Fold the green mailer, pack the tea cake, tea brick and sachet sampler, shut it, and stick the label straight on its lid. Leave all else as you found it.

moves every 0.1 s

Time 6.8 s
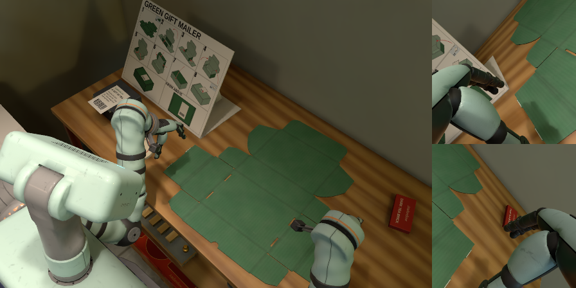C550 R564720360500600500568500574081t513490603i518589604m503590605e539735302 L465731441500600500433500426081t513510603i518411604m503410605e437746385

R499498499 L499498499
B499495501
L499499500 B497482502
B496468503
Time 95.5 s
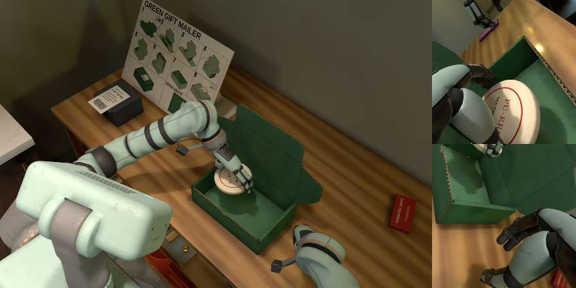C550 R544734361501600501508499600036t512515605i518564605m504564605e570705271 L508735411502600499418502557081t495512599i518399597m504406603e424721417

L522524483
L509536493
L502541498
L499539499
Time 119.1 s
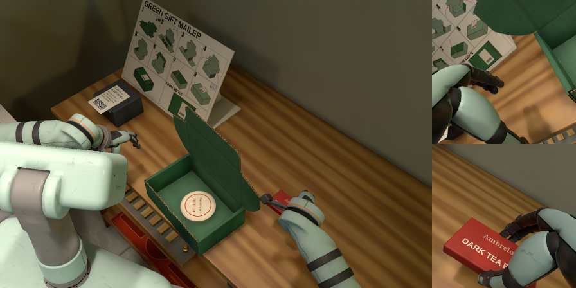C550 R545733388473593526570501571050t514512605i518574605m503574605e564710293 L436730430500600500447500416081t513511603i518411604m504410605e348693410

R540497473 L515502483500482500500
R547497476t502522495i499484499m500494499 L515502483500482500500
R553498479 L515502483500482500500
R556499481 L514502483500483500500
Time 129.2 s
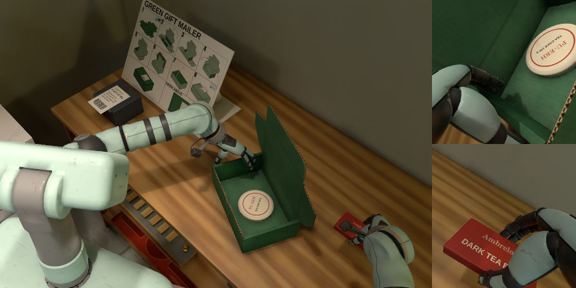C550 R582733372473593525571501571049t513512605i518573605m504574605e565697271 L509748437500600500400500505081t512510603i518411604m504410605e419704412

L488498508500483500500
L485499511500485500500
L485498511500485500500t501500500
L485498510500485500500m498501501
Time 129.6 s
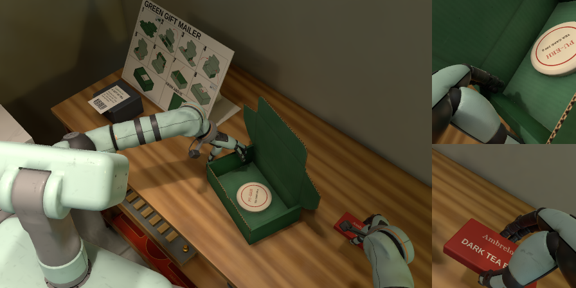C550 R582733372473593525571501571049t513512605i518573605m504574605e565697271 L504748441500600500402500481081t512510603i518411604m505410605e412704415

L486499507500486500500
L487499504500486500500m498502501
L489498499500486500500
Rt503524495 L490498495500488500500t501500500
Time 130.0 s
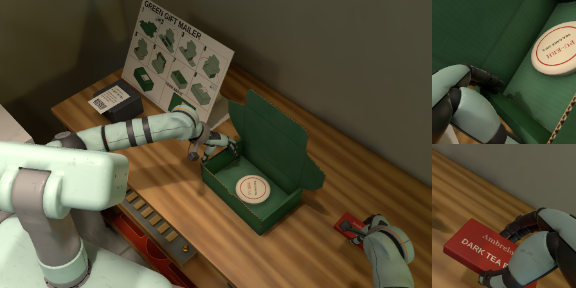C550 R582733372473593525571501571049t513512605i518573605m504574605e565697271 L499748442500600500408500461081t512511603i518411604m503410606e406705416

L492499493500490500500m499501500
L494499493500492500500t502500500
L496499493500493500500e497499501
L496498494500494500500
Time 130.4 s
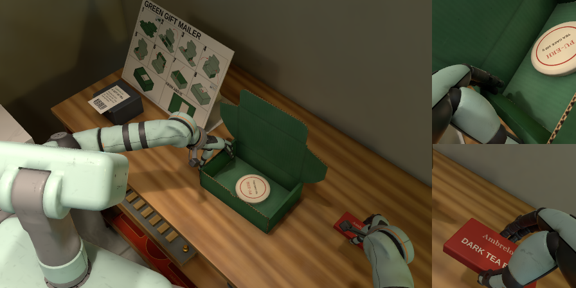C550 R582733372473593525571501571050t514512605i518574605m504574605e565697271 L497748440500600500413500450081t513511603i518411604m503411606e403706416

L496497497500505500500
L497494498500518500500t501499499
L498480499500518500500t500499500
L497464500500511500500t499500500m501500499
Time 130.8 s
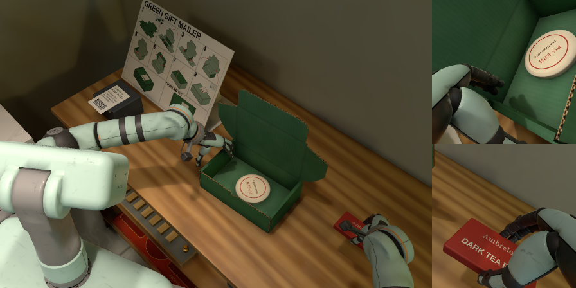C550 R582733372474593525571501571050t514512605i518574605m504574605e565697271 L496742439500600500405500468081t514510602i518411604m503411606e401704418

L483465503500507500500t499500501m501499500
L465477507500505500500
L450488512499505500500
L442494515499505500500
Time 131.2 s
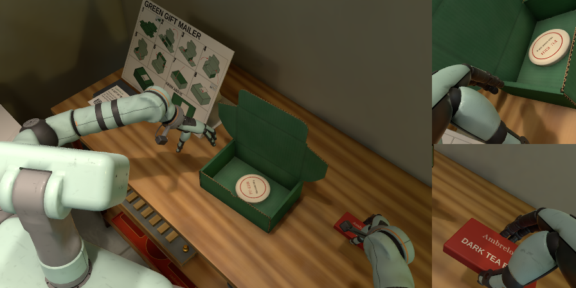C550 R582733372473593525571501571050t514512605i518574605m504574605e565697271 L480733444500600501403501477081t513510603i518411604m504410606e389698421

L454497511
L473499506499501500500
L488500502499501501500
hold
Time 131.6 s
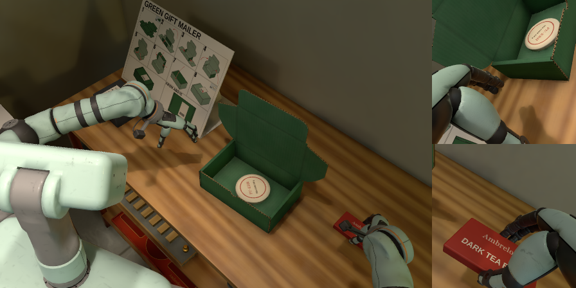C550 R581733372474593525571501571050t514512605i518574605m504574605e565697271 L470733447500600500402500479081t513510603i518411604m504410606e378698420

hold
hold
hold
hold
L498498500
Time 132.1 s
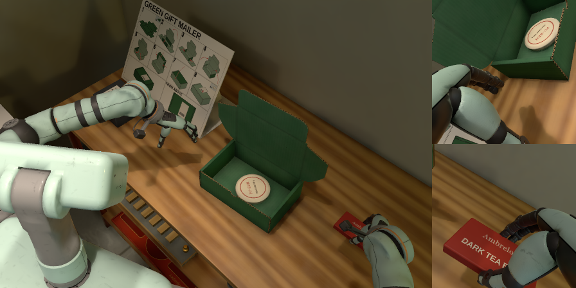C550 R581733372474593525571501571050t514512605i518574605m504574605e565697271 L470733447500600500402500479081t513510603i518411604m504410606e378698420

hold
hold
R478498516
R456499533501499500500
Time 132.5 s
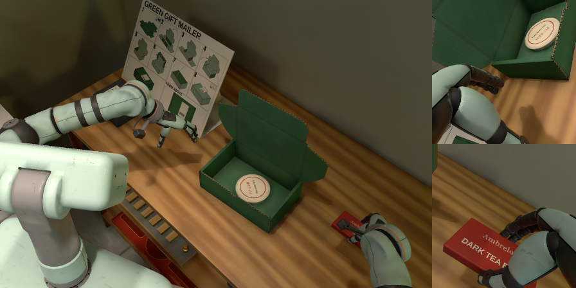C550 R578733375473593525571501571049t514512605i518574605m504574605e565698273 L470733447500600500402500479081t513510603i518411604m504410606e378697420

R449499539501498500500e502522540
R448498539501498500500e498525545
R448498539501498500500
R449498538501498500500
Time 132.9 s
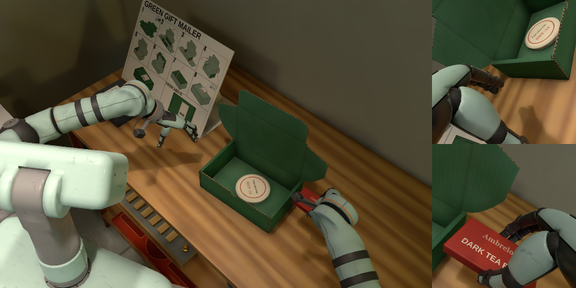C550 R556734393473593525569500573049t514512605i518574605m504574605e565707292 L470733447500600500402500479081t513510603i518411604m504410606e378697420

R450498537502498500500
R450498538502498500500
R450499539501498500500
R452500539501498500500t501524495
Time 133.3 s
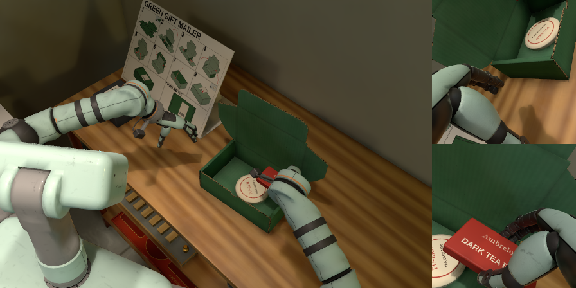C550 R535734411472593526567499574049t514512605i518574605m504574605e559715316 L470733447500600500402500479081t513510603i518411604m504410606e378697420

R459505536
R468513530501499500500
R483526517
R495536504
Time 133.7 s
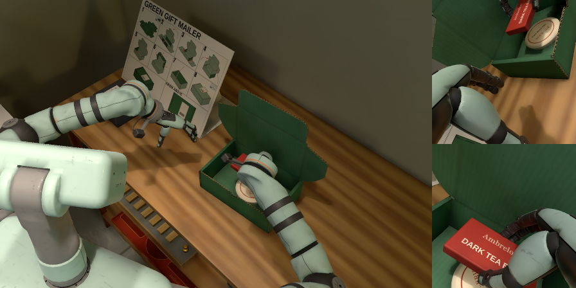C550 R521741425472593526566499575049t514512605i518574605m504574605e549720330 L469733447500600500402500479081t513510603i518411604m504410606e378697420

R500536498
R502529497
R501520498
R501510499
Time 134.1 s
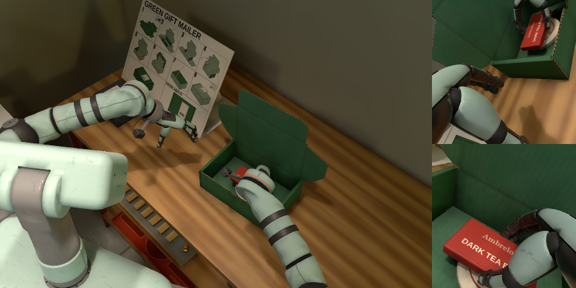C550 R521754425472592526565498576049t514512605i518574605m504574605e547725327 L470733447500600500402500479081t513510603i518411604m504410606e378697420

R500504498
hold
hold
hold
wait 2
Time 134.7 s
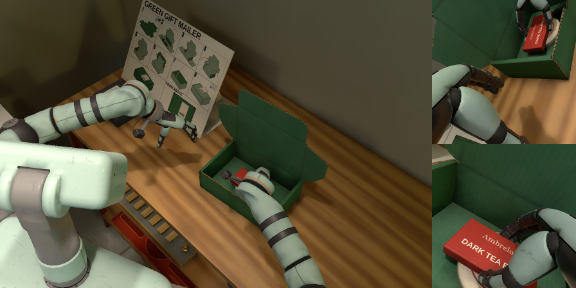C550 R521756424472592526566498576049t514512605i518574605m504574605e546725326 L470733447500600500402500479081t513510603i518411604m504410606e378697420

R501498500
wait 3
Rt500512498i500492500m500497500
Rt500499500i500499500m500499500
Ri500501500m500501500
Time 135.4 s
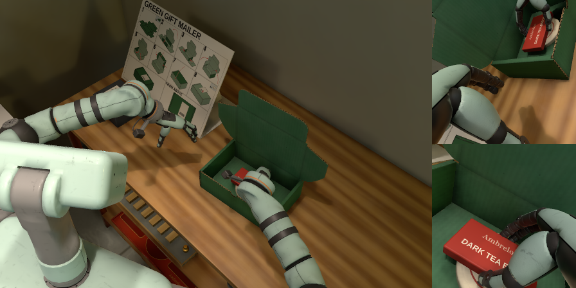C550 R522755425472592526566498575051t514511605i518574605m504574605e546725326 L470733447500600500402500479081t513510603i518411604m504410606e378697420

Rt500499500i500502500m500502500
Rt500499500i500503500m500503500
Rt500498500i500503500m500503500
Rt500488499i500508500m500508500
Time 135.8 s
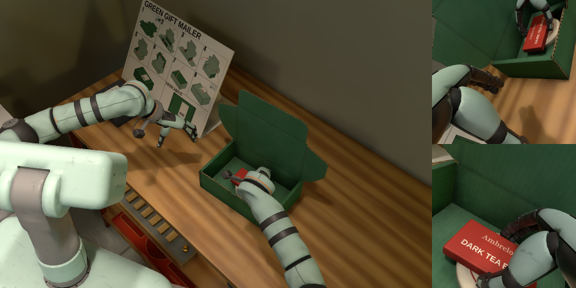C550 R522755425472592526566498576057t514508605i518578605m503578605e546725326 L470733447500600500402500479081t513510603i518411604m504410606e378697420

Rt500484499i500509500m500513500
Rt499483498m500511500
Ri500506499
hold
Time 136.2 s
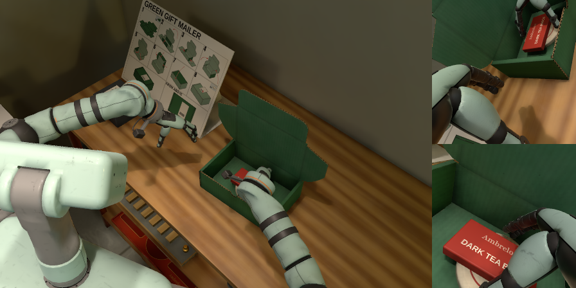C550 R522755425472592526566498575081t513490603i518588605m503589605e546725326 L470733447500600500402500479081t513510603i518411604m504410606e378697420

Rt500498500
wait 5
R500498499
R500486499
R500466499
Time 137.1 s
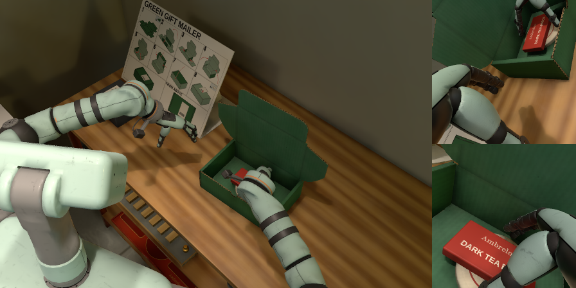C550 R522753425472592526566498575081t513489603i518589604m503590605e547725326 L470733447500600500402500479081t513510603i518411604m504410606e378697420

R502456496500499499500
R505456493500497499500e515481504
R516468482500491498500
R532484467500484496500
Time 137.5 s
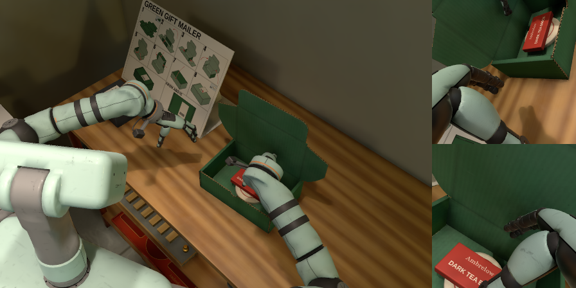C550 R525737421473593525561497579081t513489603i518589604m503590605e554717325 L469733447500600500402500479081t513510603i518411604m504410606e378698420

R541495456500481495500
R544498453500479495500
R544498454500479494500
R544498454500479494500
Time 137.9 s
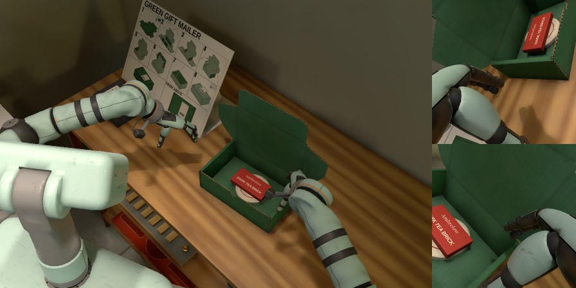C550 R544735401474595517534492594081t513489603i518589604m503590605e566707300 L470733447500600500402500479081t513510603i518411604m504410606e378698420

R543498454500479495500e510471450
R544498455500479495500e504475456
R544498454500479494500e500480463
R544498454501479494500e498487470
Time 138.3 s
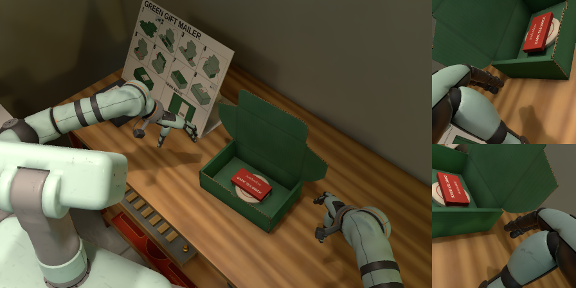C550 R562735380479597510502491600081t513489603i518589604m503590605e568696280 L470733447500600500402500479081t513510603i518411604m504410606e378697420

R544499454501479494500e496494476
R544499454500479494500e496497483
R543498454499479494500e497497489
R542498454499479494500
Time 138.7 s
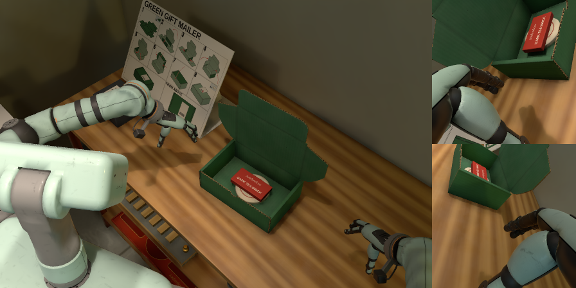C550 R581735360485599505469491595081t513489603i518589604m503590605e566694271 L470733447500600500402500479081t513510603i518411604m504410606e378698420

R543498454500479494500
R543499453500479493500
R541501455499480493500
R537504459499481494500
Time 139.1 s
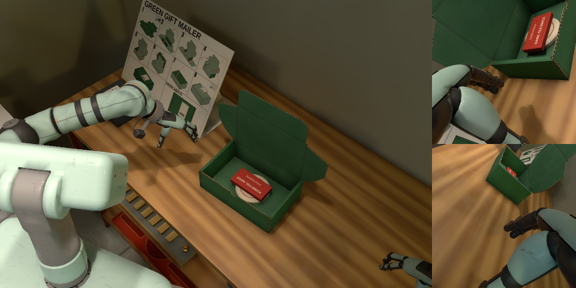C550 R600735339493600502441494580081t513489603i518589604m503590605e566692272 L470733447500600500402500479081t513510603i518411604m504410606e378698420

R528513468499485495500 L498499500
R517526480499492497500
R507527490499496498500
R502519496
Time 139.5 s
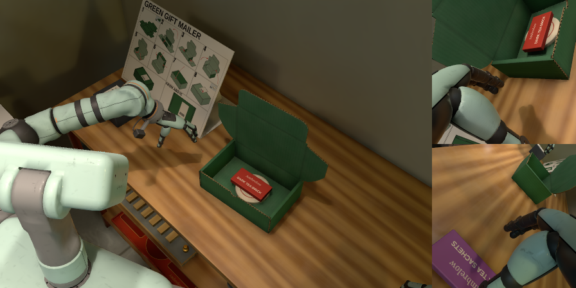C550 R609744330497600502429496570081t513489603i518589604m503590605e567696277 L470733447500600500402500479081t513510603i518411604m504410606e378698420

R499510498
hold
hold
hold
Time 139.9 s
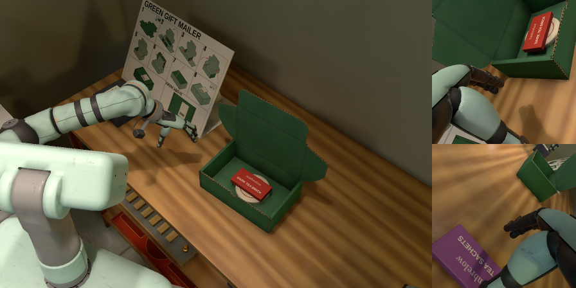C550 R609747330498600501429498570081t513489603i518589604m503590605e567697278 L470733447500600500402500479081t513510603i518411604m504410606e378698420

hold
hold
R498498499
R497498499
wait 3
